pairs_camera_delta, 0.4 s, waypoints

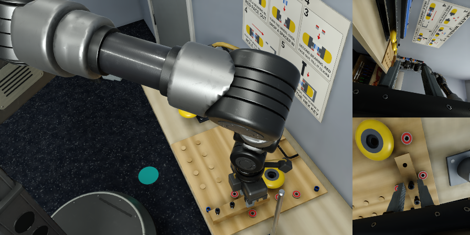R 184 206 877, 12 66 75, 28 70 -66, 27. L -202 -156 1145, 91 22 -35, -13 -65 -75, 46. Camera 1605, -13 -66 -74

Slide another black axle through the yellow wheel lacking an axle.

R: position x=+0 y=+0 z=+0 rotation rx=-0.1 ry=-0.2 rz=-0.4 grip=-27 | L: position x=+1 y=+0 z=+0 rotation rx=-0.3 ry=+0.0 rz=+0.2
